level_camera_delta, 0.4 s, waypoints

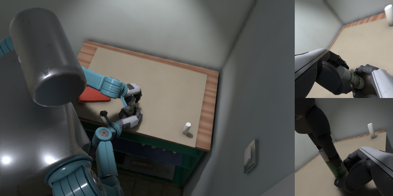R 42 1173 714, 2 42 91, 100 0 -2, 27, tips 15 26 124, 21 67 125, 4 69 124. L 44 1119 717, 0 100 -1, -67 0 -74, 34, tips 16 -21 125, 25 -70 126, 6 -69 125. Base. Camera 1201, 8 83 55, 99 -10 0

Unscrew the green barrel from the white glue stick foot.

R501500501500473501485t503532488i499480493m501489496 L500500500500575500515t499506500i499491500m501492500 B500500500
